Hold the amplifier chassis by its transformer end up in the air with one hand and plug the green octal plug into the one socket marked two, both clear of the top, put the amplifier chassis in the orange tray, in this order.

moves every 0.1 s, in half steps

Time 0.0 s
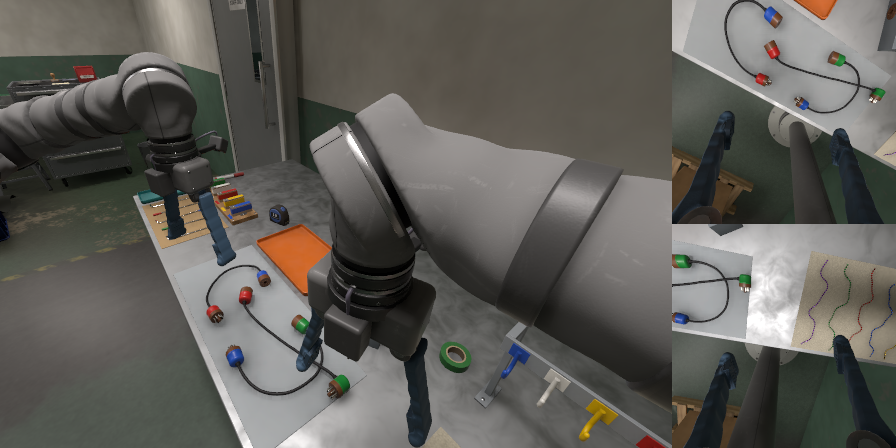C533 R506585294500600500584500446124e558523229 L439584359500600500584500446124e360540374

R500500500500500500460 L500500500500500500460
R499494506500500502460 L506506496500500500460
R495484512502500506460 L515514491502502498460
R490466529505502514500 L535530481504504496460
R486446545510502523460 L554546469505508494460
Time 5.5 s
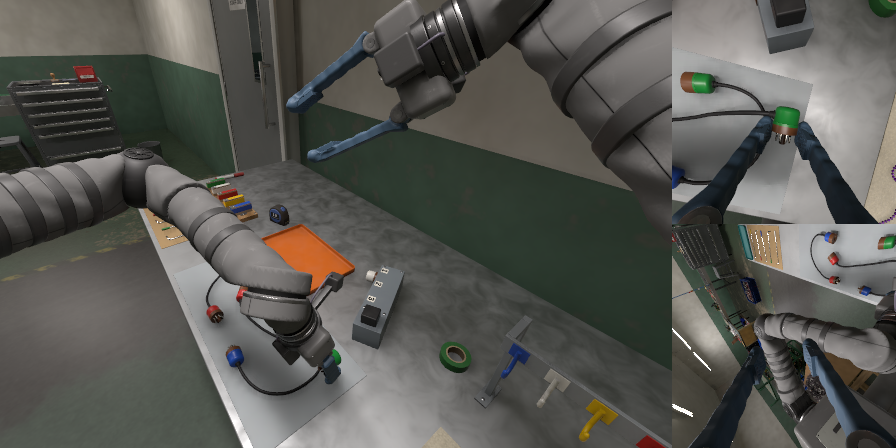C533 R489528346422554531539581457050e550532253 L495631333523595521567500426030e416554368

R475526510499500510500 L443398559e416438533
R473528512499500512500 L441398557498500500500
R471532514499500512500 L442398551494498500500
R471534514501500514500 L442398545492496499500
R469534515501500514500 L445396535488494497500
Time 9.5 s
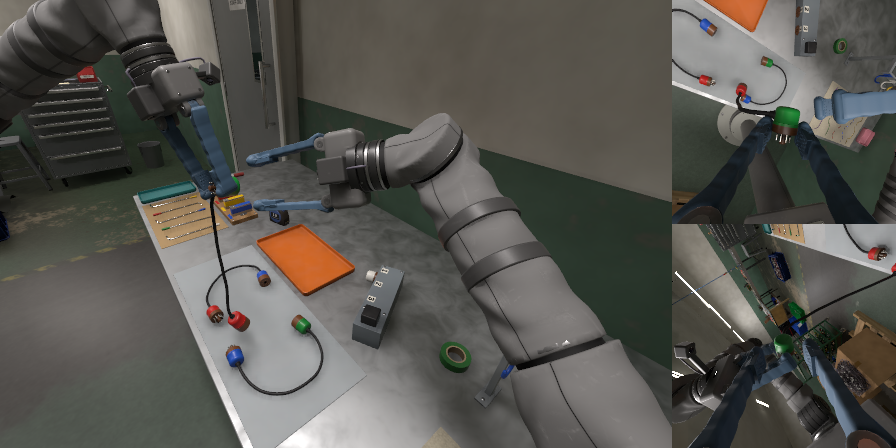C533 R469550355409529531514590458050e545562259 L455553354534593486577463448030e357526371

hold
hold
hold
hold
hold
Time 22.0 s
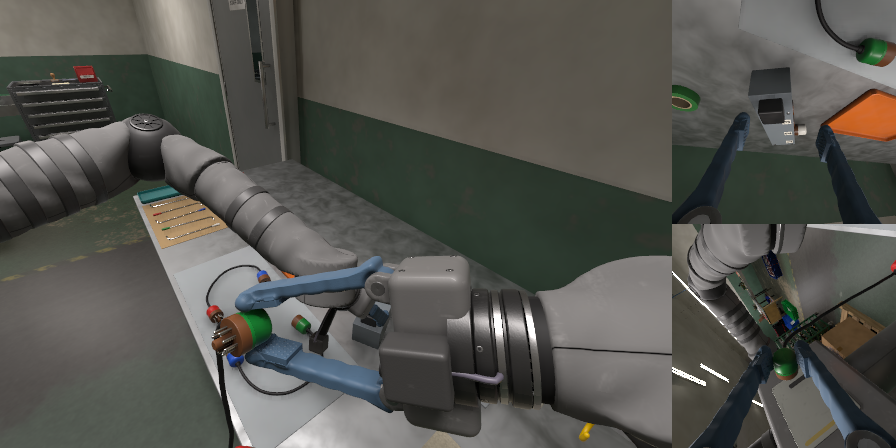C533 R482553292411531533515589458029e560569198 L516623361528579554419489558088e428539363

L534542501498462474500e553504463
L528534502498470478500e542510472
L520526500499478484500
L512516501499486490500
hold
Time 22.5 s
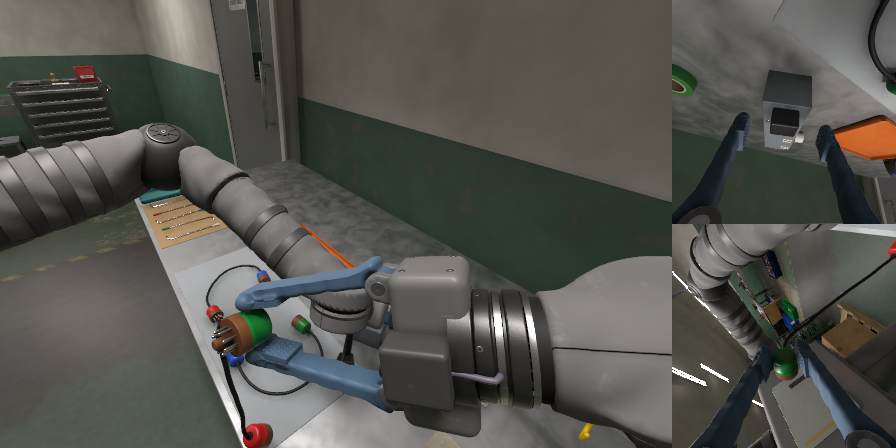C533 R482553292411531533515589458029e560569198 L520628361527577558410500543088e436541357

hold
hold
hold
hold
hold
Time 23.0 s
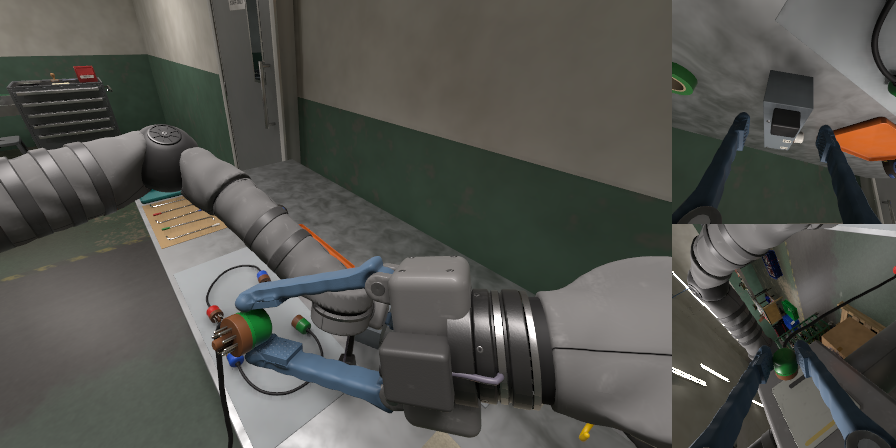C533 R482553292411531533515589458029e560569198 L520628361527576558409500542088e436541357

hold
hold
hold
hold
hold
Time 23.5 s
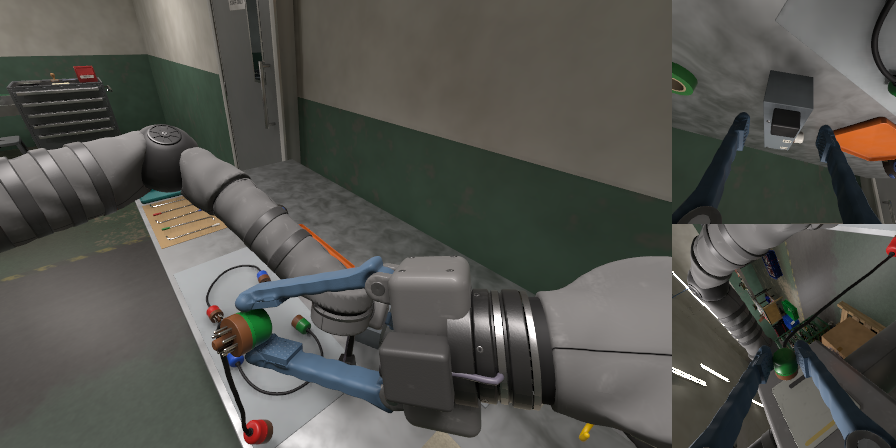C533 R482553292411531533515589458029e560569198 L520628361527576558409500542088e436541357

hold
hold
hold
hold
hold
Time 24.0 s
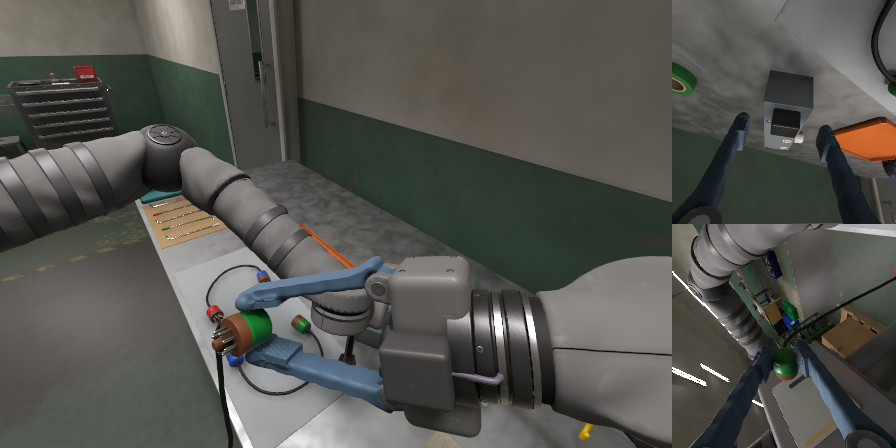C533 R482553292411531533515589458029e560569198 L520628361527576558409500542088e436541357

hold
hold
hold
hold
hold
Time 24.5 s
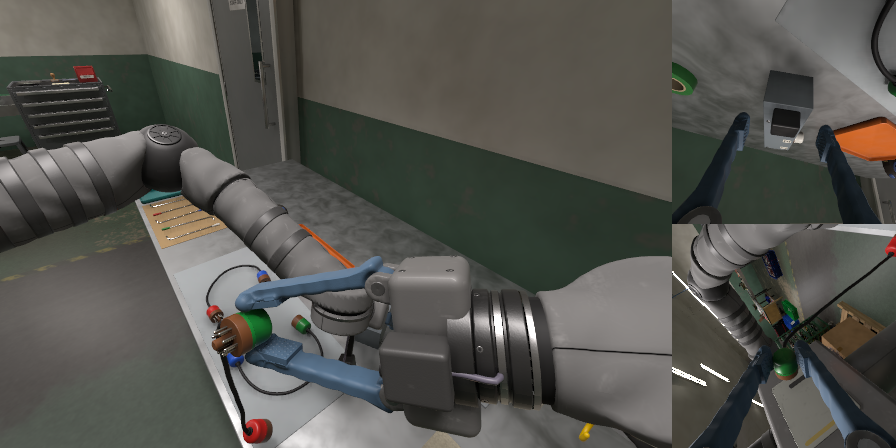C533 R482553292411531533515589458029e560569198 L520628361527576558409500542088e436541357

hold
hold
hold
hold
hold
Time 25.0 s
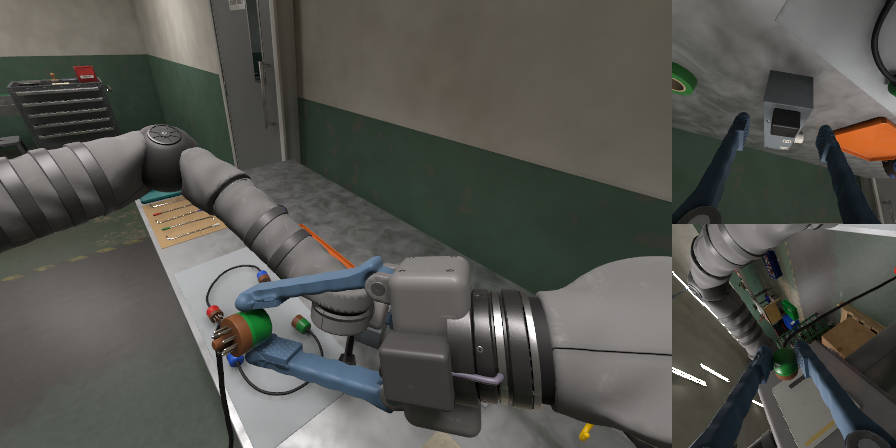C533 R482553292411531533515589458029e560569198 L520628361527576558409500542088e436541357

hold
hold
hold
hold
hold
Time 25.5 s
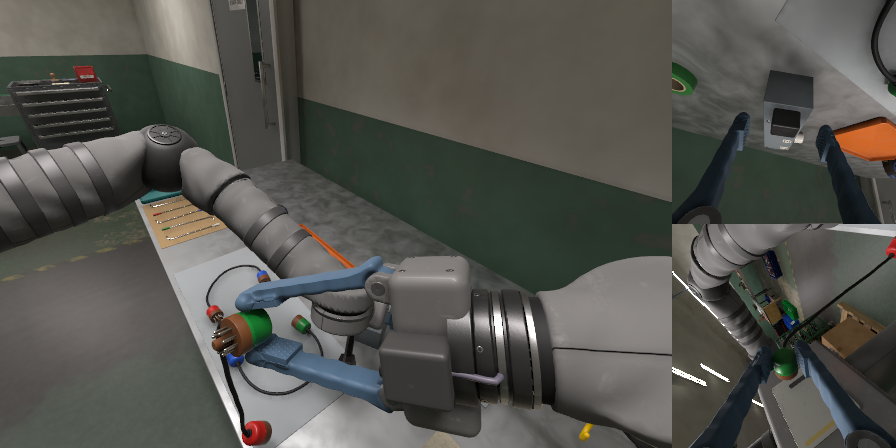C533 R482553292411531533515589458029e560569198 L520628361527576558409500542088e436541357

hold
hold
hold
hold
hold
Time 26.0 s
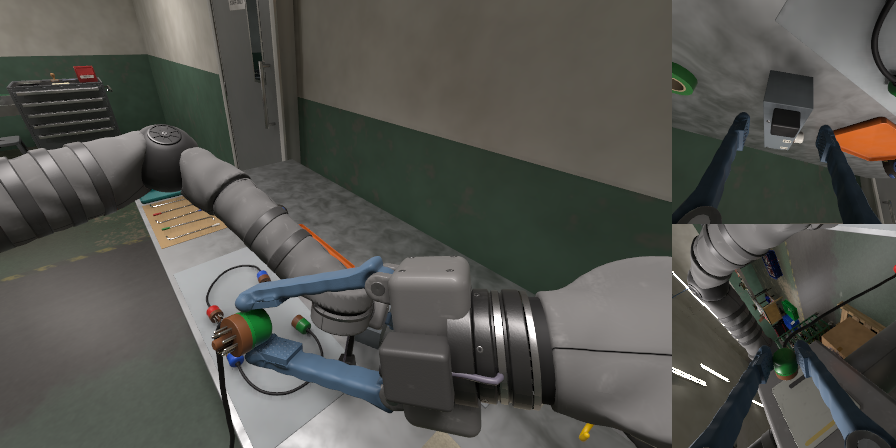C533 R482553292411531533515589458029e560569198 L520628361527576558409500542088e436541357

hold
hold
hold
hold
hold
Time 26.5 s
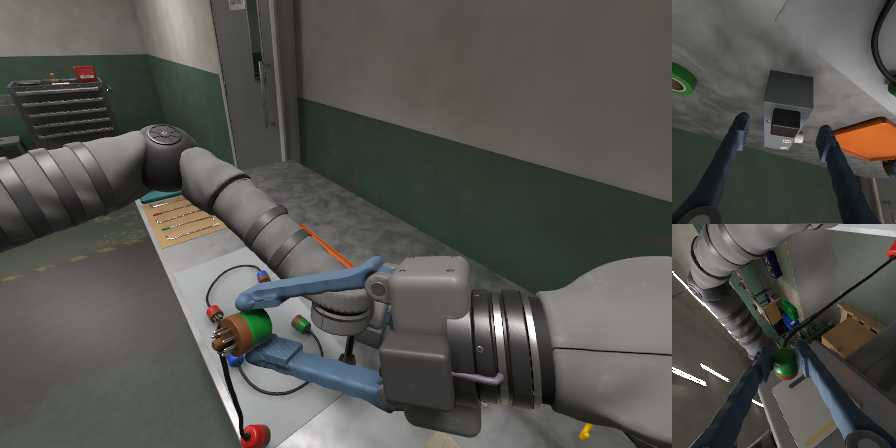C533 R482553292411531533515589458029e560569198 L520628361527576558409500542088e436541357

hold
hold
hold
hold
hold
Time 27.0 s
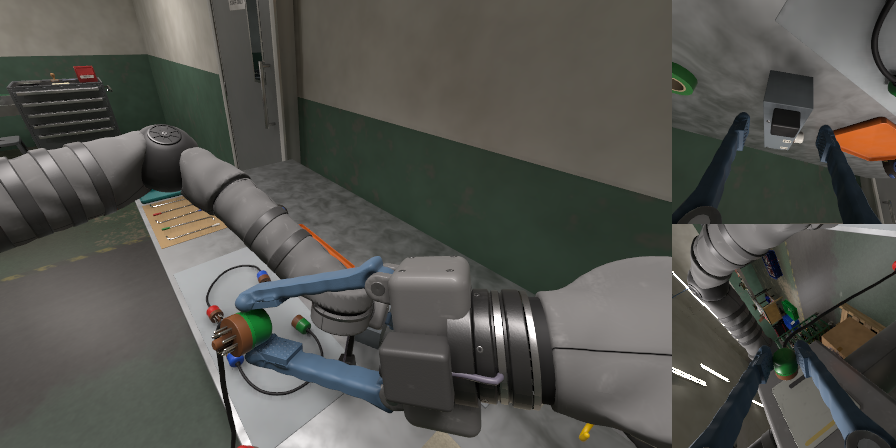C533 R482553292411531533515589458029e560569198 L520628361527576558409500542088e436541357

hold
hold
hold
hold
L502506502
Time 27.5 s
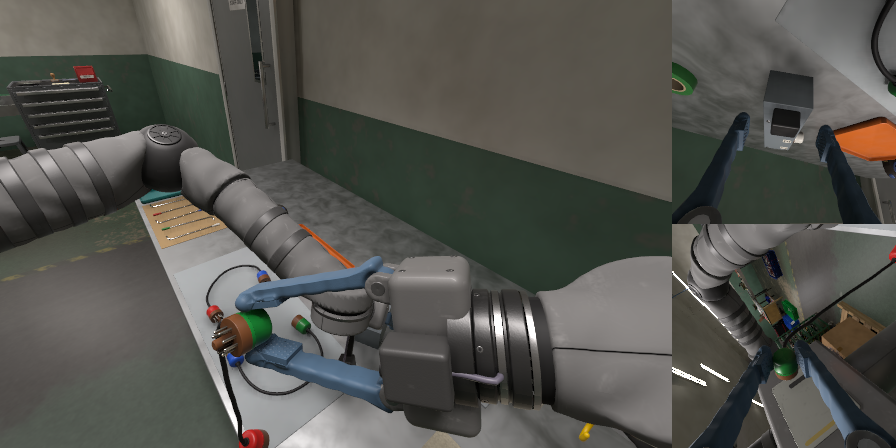C533 R482553292411531533515589458029e560569198 L520628361527576558409500542088e436541357

L502512506
L505524512
L507534517
L510542523
L512548527
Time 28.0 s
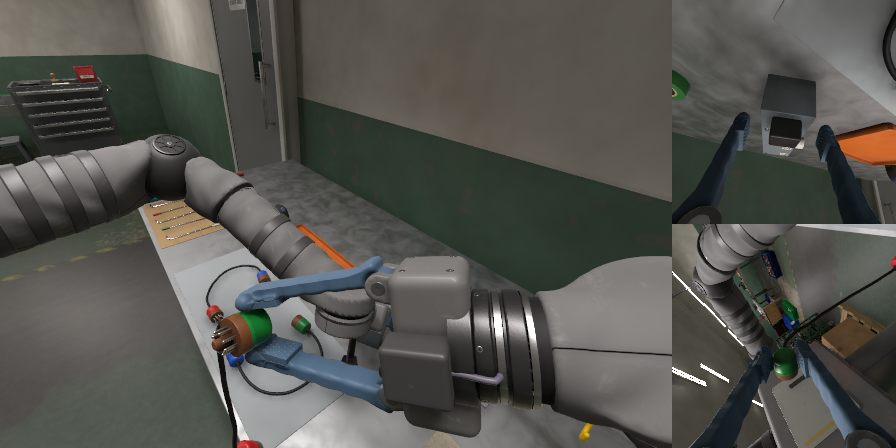C533 R482553292411531533515589458029e560569198 L522634364527576558409500542088e437545357

L512548529
L512546529
L510540525500500500500
L510532523
L507524517
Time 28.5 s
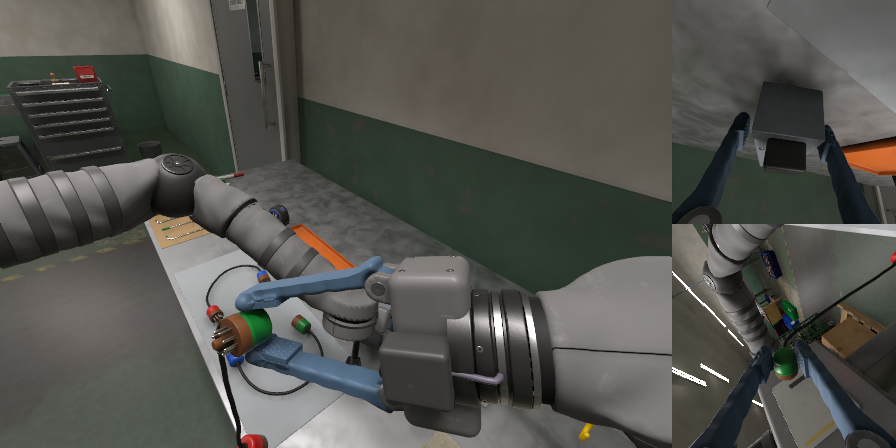C533 R482553292411531533515589458029e560569198 L524642369527577558409500542088e437552356

L505516514
hold
hold
L500502502
L500502502500500500460
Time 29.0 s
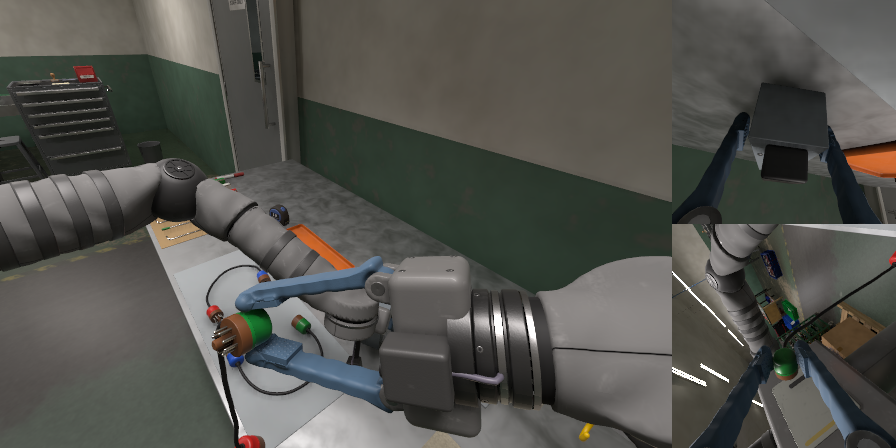C533 R482553292411531533515589458029e560569198 L524643370527577558409500542088e437554356

L500500502500500500460
L500500500500500500460
L500500500500500500460
L500500500500500500460
L500500500500500500490
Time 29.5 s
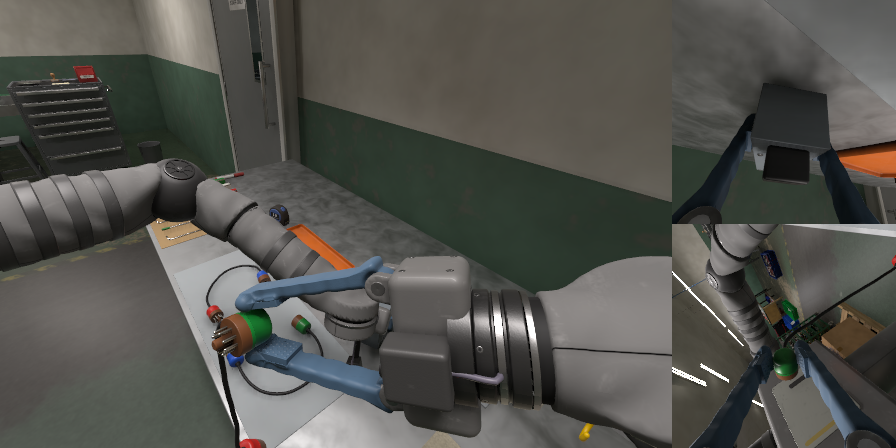C533 R482553292411531533515589458029e560569198 L524643370527577559409500542063e437554356

L500500500500500500490
L500500500500500500490
hold
hold
hold
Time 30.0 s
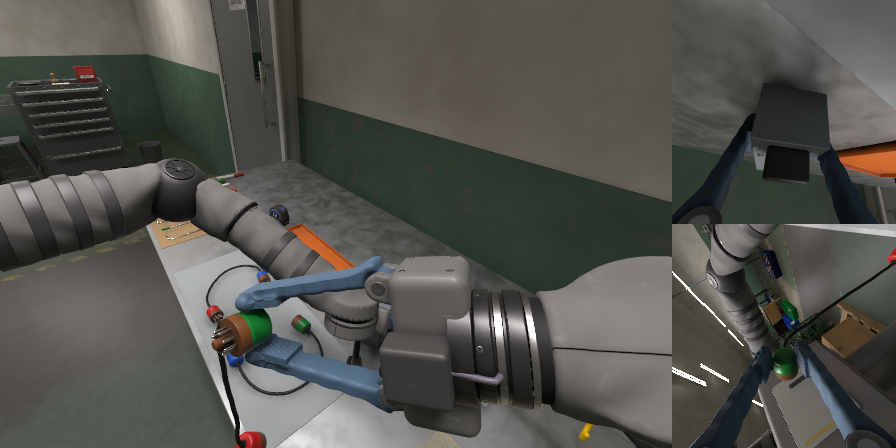C533 R482553292411531533515589458029e560569198 L524643370527577559409500542063e437554356

hold
hold
hold
hold
hold
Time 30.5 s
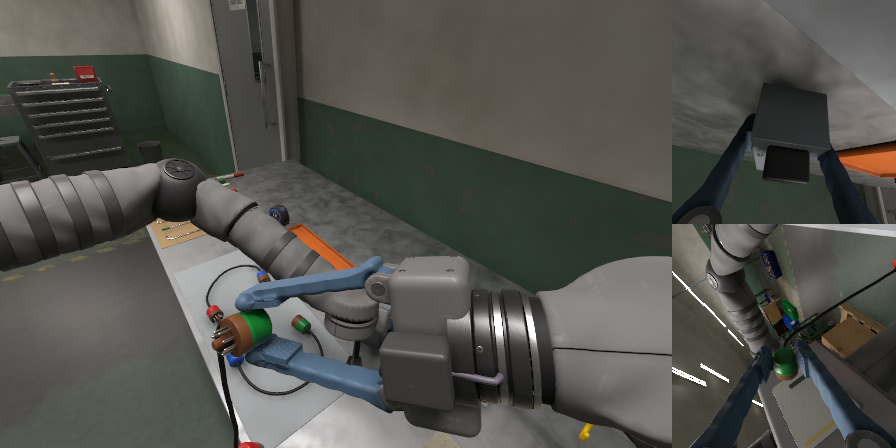C533 R482553292411531533515589458029e560569198 L524643370527577559409500542063e437554356

hold
hold
hold
hold
hold
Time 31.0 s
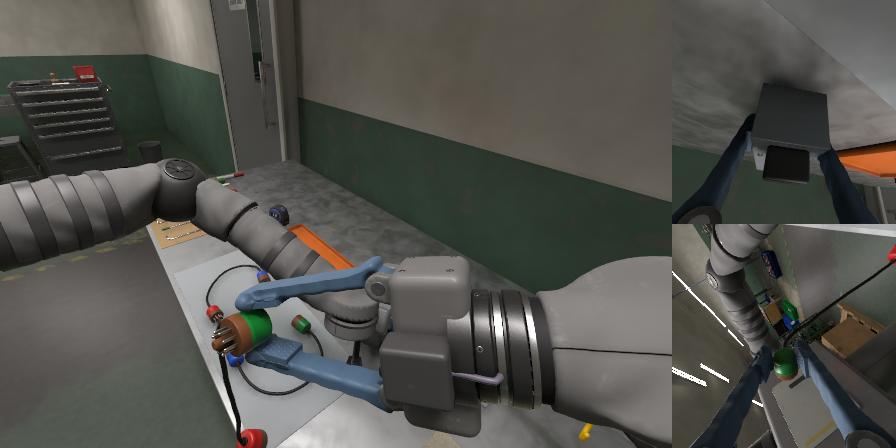C533 R482553292411531533515589458029e560569198 L524643370527577559409500542063e437554356

hold
hold
hold
hold
hold
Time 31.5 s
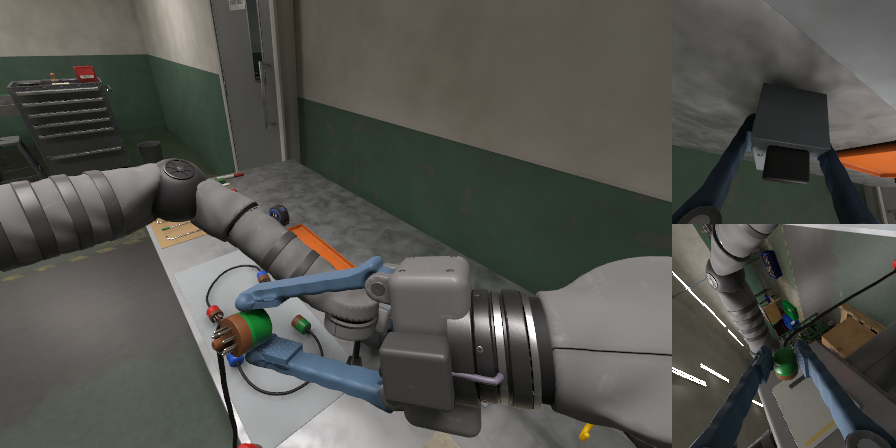C533 R482553292411531533515589458029e560569198 L524643370527577559409500542063e437554356

hold
hold
hold
hold
hold
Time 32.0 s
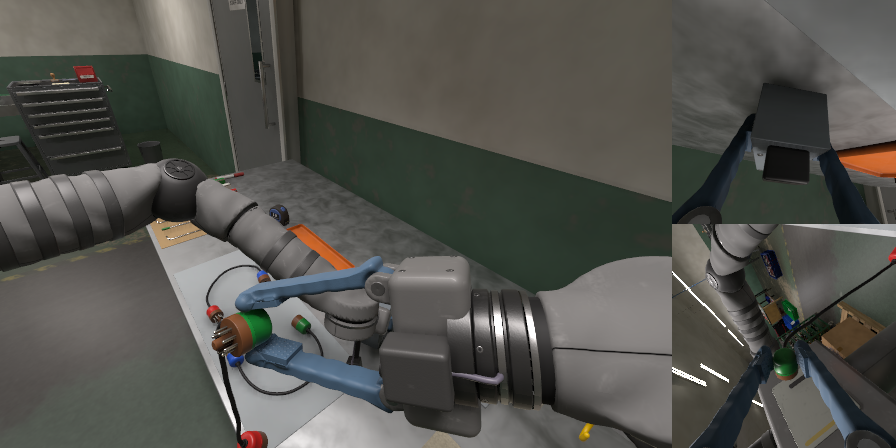C533 R482553292411531533515589458029e560569198 L524643370527577559409500542063e437554356

hold
hold
hold
hold
hold
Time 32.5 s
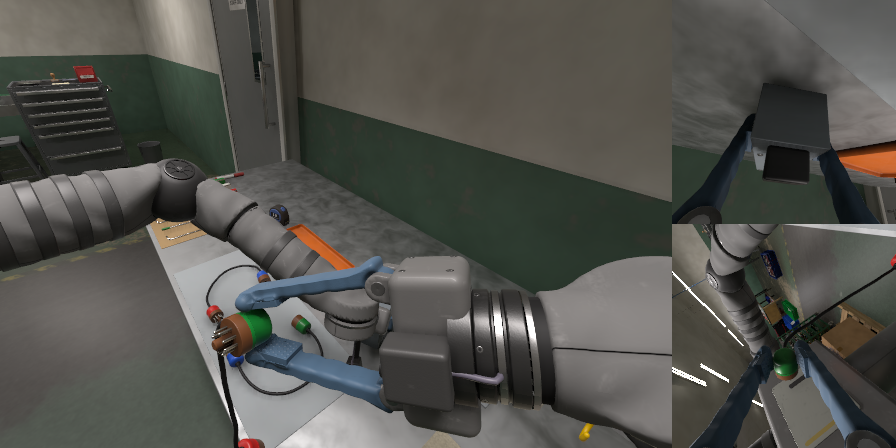C533 R482553292411531533515589458029e560569198 L524643370527577559409500542063e437554356

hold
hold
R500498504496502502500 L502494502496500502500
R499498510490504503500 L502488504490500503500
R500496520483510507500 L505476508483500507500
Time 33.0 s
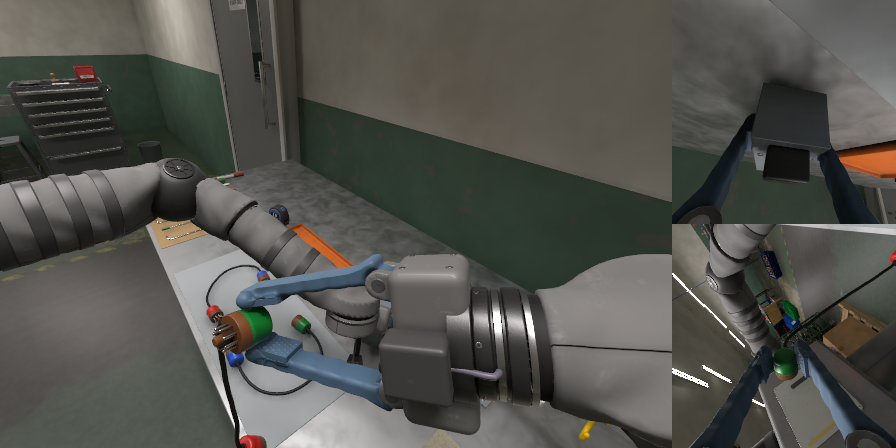C533 R482553293411531533514588455029e560569198 L524643370526578557409500542063e437553356

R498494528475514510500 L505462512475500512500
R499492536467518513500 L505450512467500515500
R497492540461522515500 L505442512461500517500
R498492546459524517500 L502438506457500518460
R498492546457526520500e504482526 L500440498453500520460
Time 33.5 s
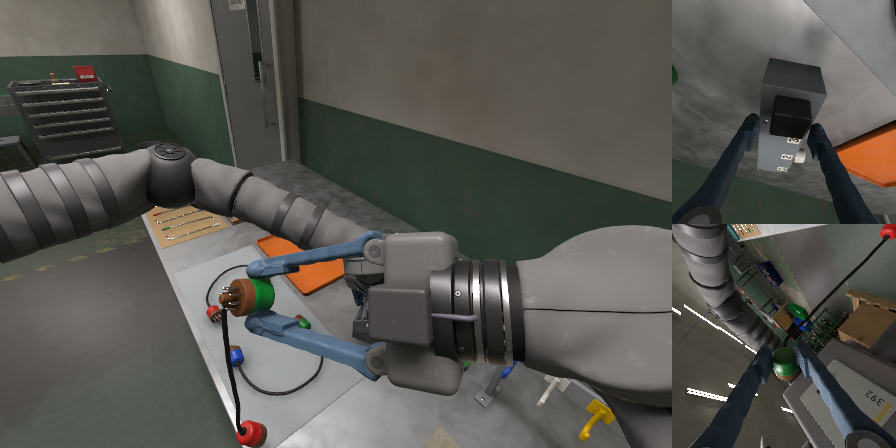C533 R482552300412531537500576435029e561568203 L525633372517591538409499542063e435548358

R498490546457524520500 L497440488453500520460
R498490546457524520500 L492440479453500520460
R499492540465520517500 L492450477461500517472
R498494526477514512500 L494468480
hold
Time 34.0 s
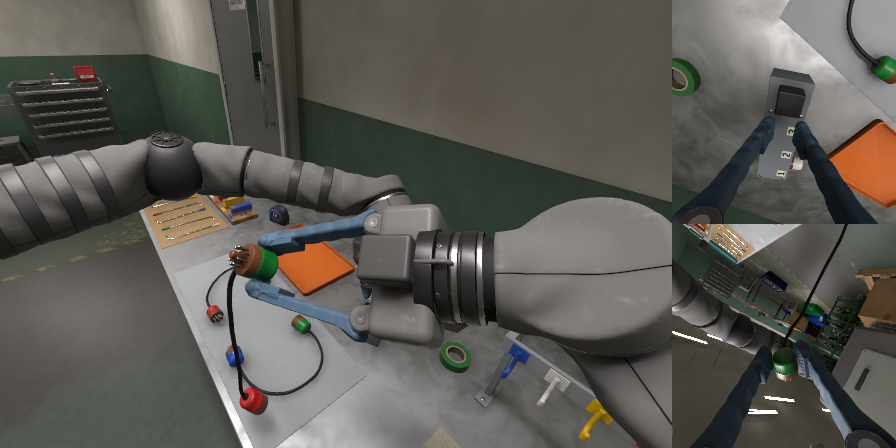C533 R481551308414531541483558420029e561565208 L524624369506599514409500542022e438544356

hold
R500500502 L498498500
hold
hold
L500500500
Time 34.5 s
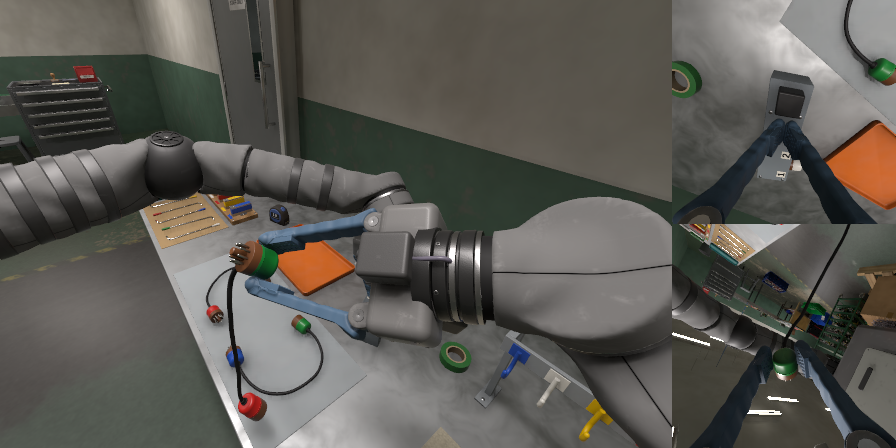C533 R481551308414531541482557420029e561565209 L524624369505599513409499542000e438544356

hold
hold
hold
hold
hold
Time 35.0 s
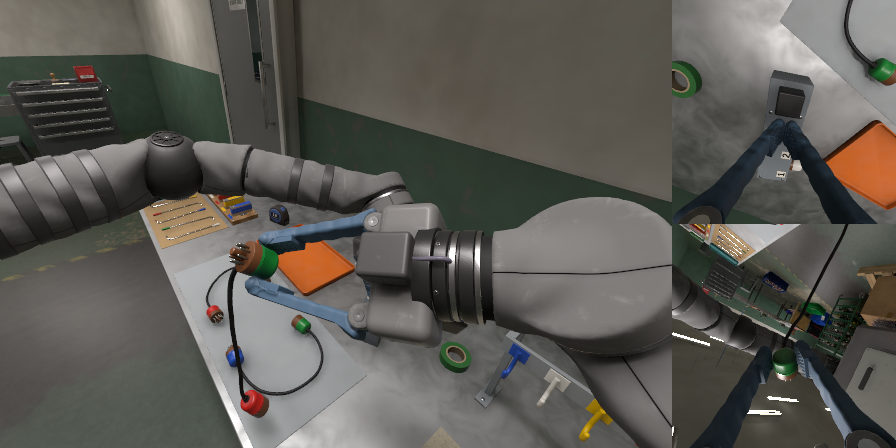C533 R481551308414531541482557420029e561565209 L524624369505599513409499542000e438544355

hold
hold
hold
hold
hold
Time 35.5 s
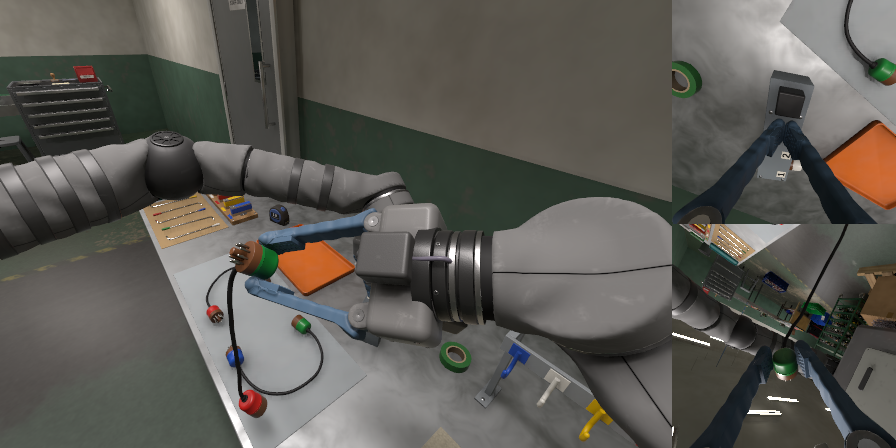C533 R481551308414531541482557420029e561565209 L524624369505599513409499542000e438544355

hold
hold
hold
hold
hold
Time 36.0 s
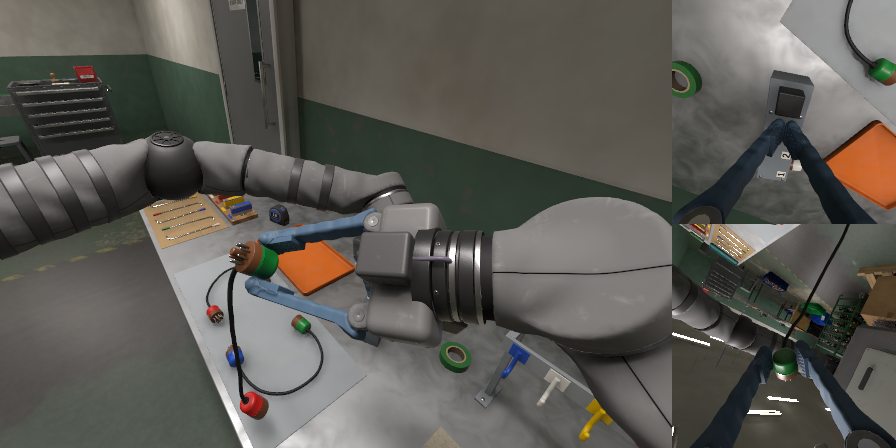C533 R481551308414531541482557420029e561565209 L524624369505599513409499542000e438544355

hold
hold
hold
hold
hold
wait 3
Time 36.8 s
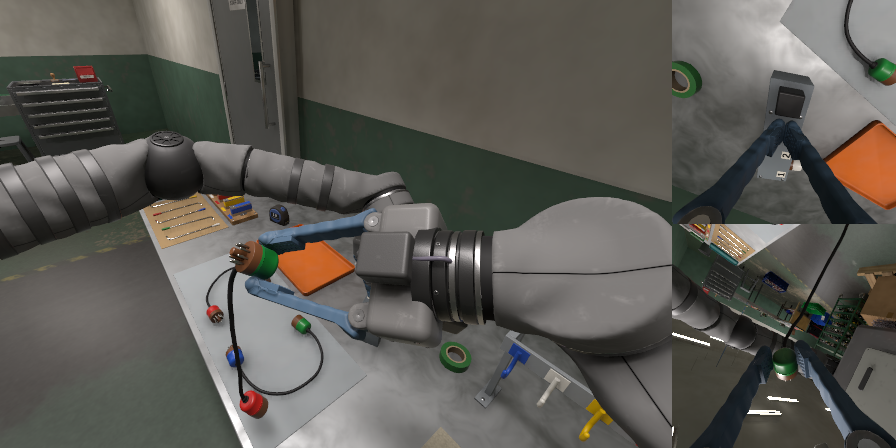C533 R481551308414531541482557420029e561565209 L524624369505599513409499542000e438544355

L500500500500500500540
L500500500500500500540
L500500500500500500540
L500500500500500500540
L500500500500500500540
L500500500500500500540
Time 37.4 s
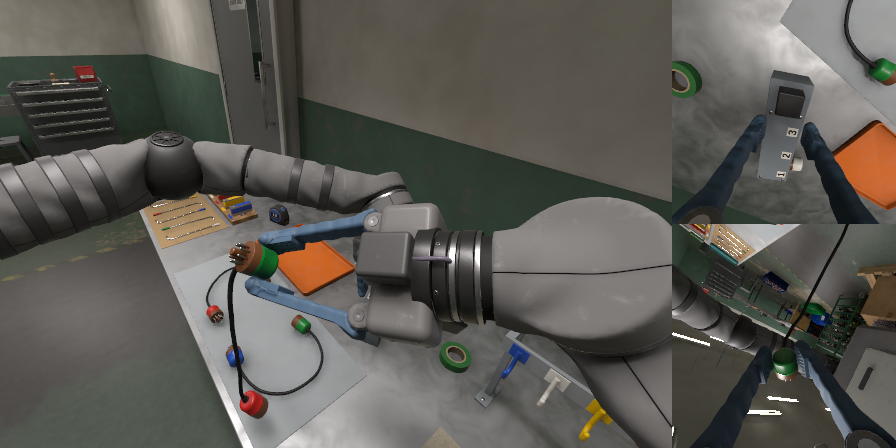C533 R481551308414531541482557420029e561565209 L524624369505599513409499542057e438544355

L500500500500500500530
hold
hold
L500502500502500498500
L500504500506500498500
L500510500512500495500
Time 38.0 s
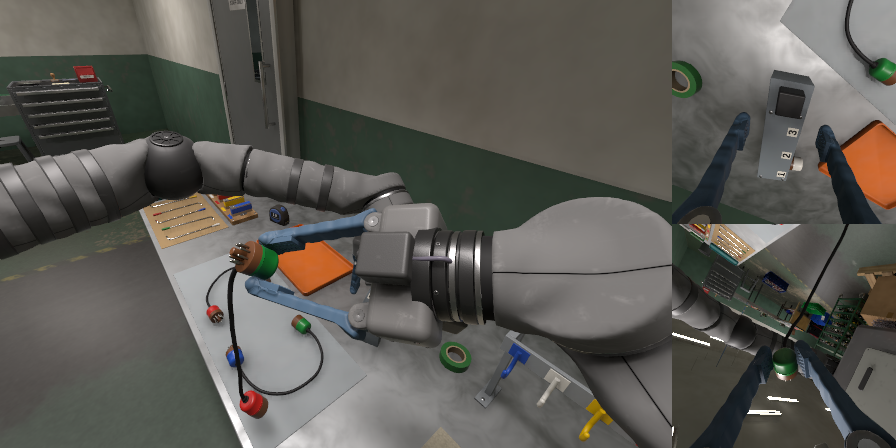C533 R481551308414531541482557420029e561565209 L524624369506599514409500542087e438544356

L500516502519500490500
L500522502529502486500
L500528502537502483500
L500530502541502481500
L500532502543502480500
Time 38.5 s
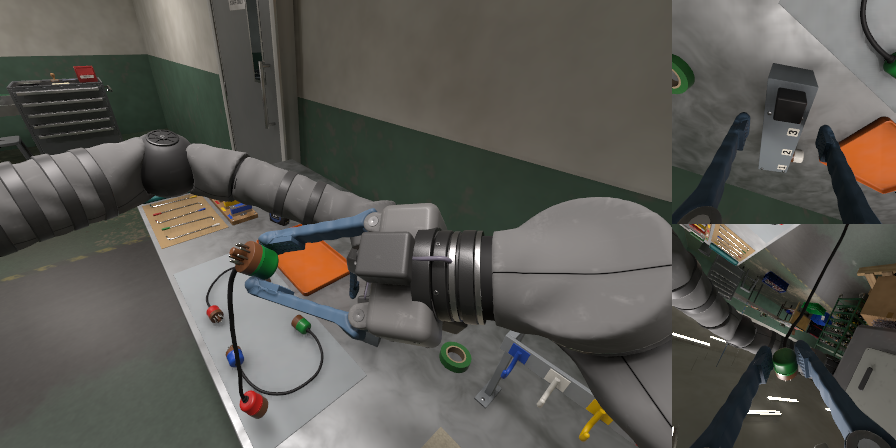C533 R481551308414531541482557420029e561565209 L524628369514594532409499542087e435544358

L500532500542502478500
L500532500542502478500
L500532500540502479500
L500532500539502481500
L502536502531502485500
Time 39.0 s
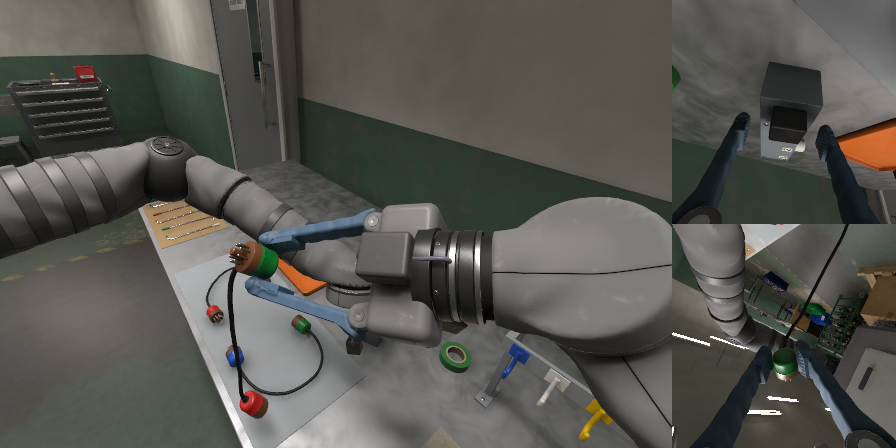C533 R481551308414531541482557420029e561565209 L524634370526579555410500543087e435546358

L504538504523502488500
L505540508515500493500
L503540508
L503534508
L503528508
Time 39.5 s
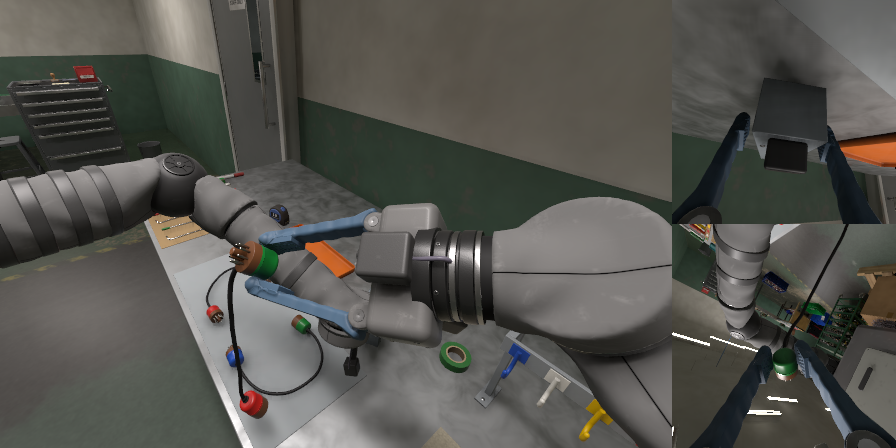C533 R481551308414531541482557420029e561565209 L524641371530571563410500543087e438552356

L502518504
hold
hold
L500502500500500500460
L500500500500500500460
L500500500500500500460
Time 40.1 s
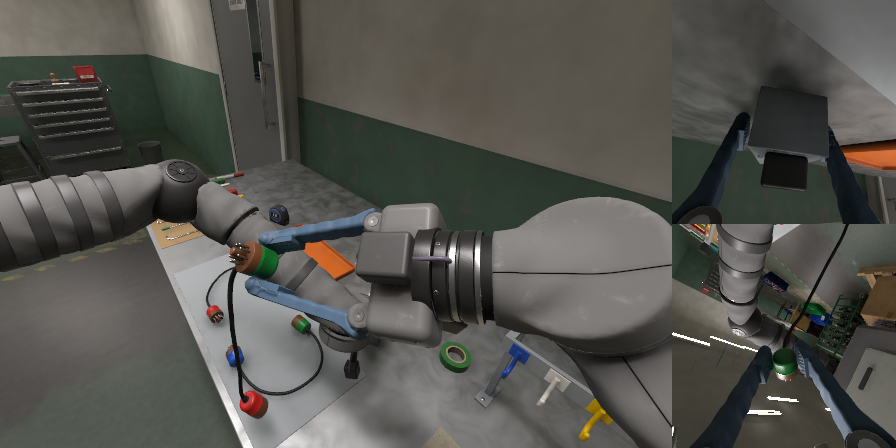C533 R481551308414531541482557420029e561565209 L525644372530571564410500543087e438554355

hold
hold
L500500500500500500460
L500500500500500500490
L500500500500500500490
L500500500500500498490
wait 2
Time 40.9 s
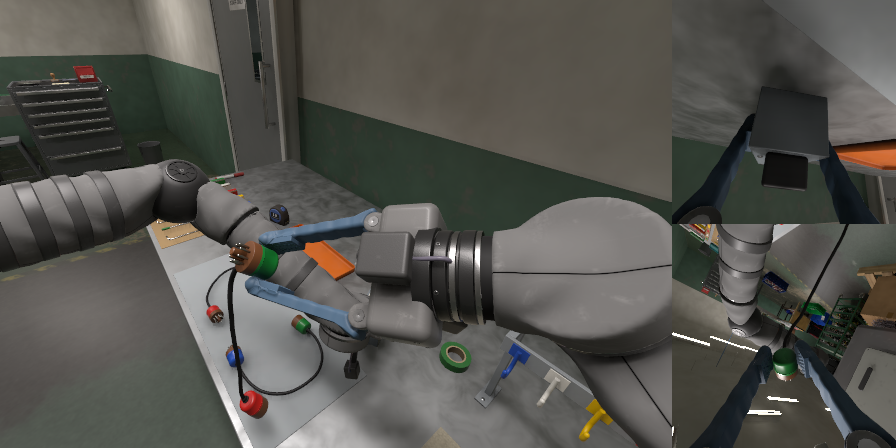C533 R481551308414531541482557420029e561565209 L525643372530571564410500543063e438554355

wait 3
R500498502498502502500 L502494502496500500500
R500500504494504502500 L502488504492500503500
R501500508489508507500 L505478508485500507500
R501500512483512509500 L505466510477500512500
R503500518477516512500 L505454514469500515500
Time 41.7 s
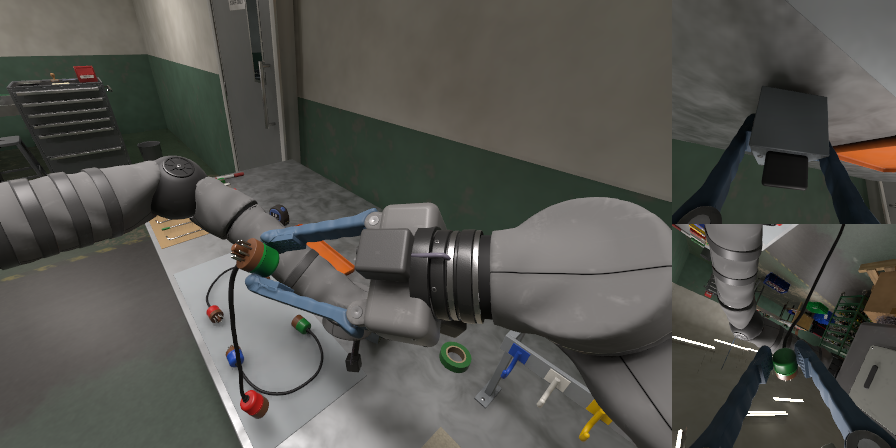C533 R481550309415530543478553418029e561564209 L525641372528575559410500543063e437552356

R504500522473520514500 L505446514465500517500
R504500524471522516500 L505442512461500517500
R504502524469524519500 L502438506459500517500
R504502526470524521500 L500436498457500520500
R504502526468524521500 L497434492455500520500
